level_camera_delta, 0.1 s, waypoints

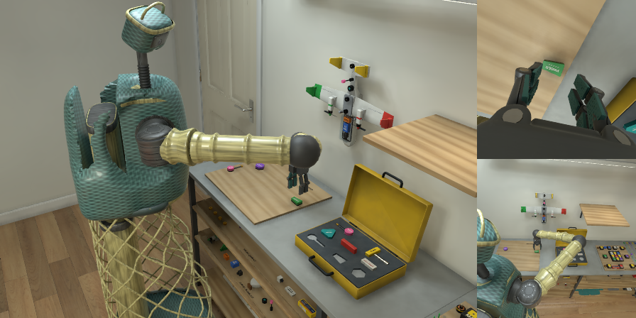R 257 1080 1778, 1 100 -1, 60 -1 -80, 60. Base. Camera 1188, -1 46 89, 100 2 0

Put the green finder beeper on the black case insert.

R497511509500501500499 B500500500
